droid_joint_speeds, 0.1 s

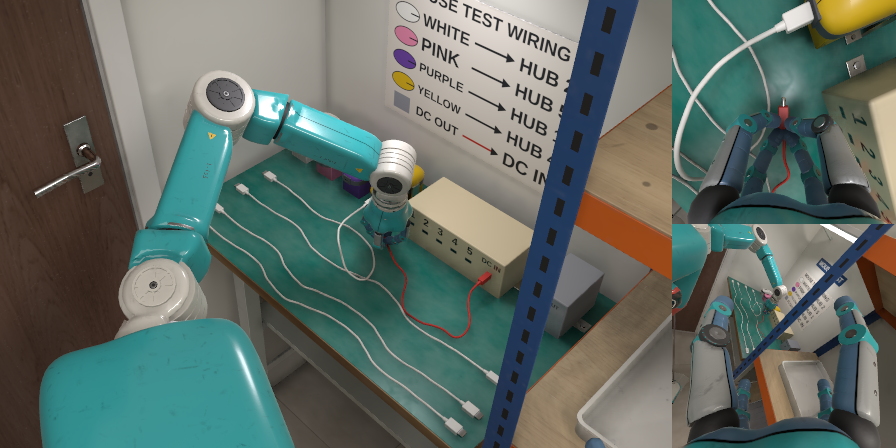R joints 41 64 16 128 126 -62 86, 339 -195 379, 20 97 -15, 97 -21 -9, 126, tips 0 -73 123, 72 0 123, 0 72 123, -72 0 123. L joints 104 84 -114 99 -88 68 76, 477 488 44, 8 24 -97, 72 66 22, 5, tips 0 10 121, 14 0 123, 0 -8 121, -7 0 121. Torso joints 331. Base. Camera 31 -413 1011, 26 68 -68, 93 -37 0

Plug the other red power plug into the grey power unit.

[0.00, 0.00, 0.00, 0.00, 0.00, 0.00, 0.00, 0.00, 0.000, 0.000, 0.000, 0.000, 0.000, 0.000, 0.000, 0.000, 0.000, 0.000, 0.000, 0.000, 0.17, 0.42, 0.13, 0.58, -0.30, -0.22, -0.09, 1.00, 0.000, 0.000, 0.000, 0.000, 0.000, 0.000, 0.000, 0.000, 0.000, 0.000, 0.000, 0.000, 0.000, 0.000, 0.000, 0.00]
